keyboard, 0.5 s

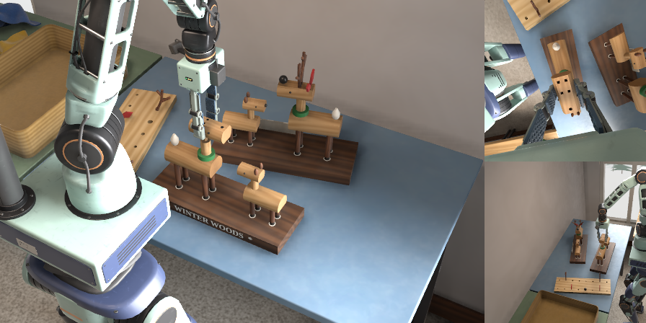R -102 951 1155, 0 100 -1, 50 1 87, 42. Base. Camera 1208, -1 68 73, 100 2 0

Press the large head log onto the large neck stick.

> f13 x10
